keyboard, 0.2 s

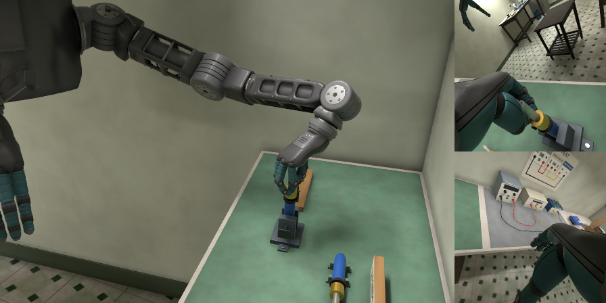R -308 346 526, 0 100 0, 53 0 -85, 96, tips 15 -12 123, 21 106 124, 4 106 125, -13 107 122. L 148 493 837, -1 100 -2, 88 1 48, 0, tips 8 -52 117, 23 -60 125, 8 -59 125, -10 -42 59. Base. Camera 633, 0 43 90, 100 0 0

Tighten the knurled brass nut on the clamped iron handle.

L> q3 z32 thumb -2 16 3 index 1 -9 2 middle 0 -10 2 ring 0 2 4
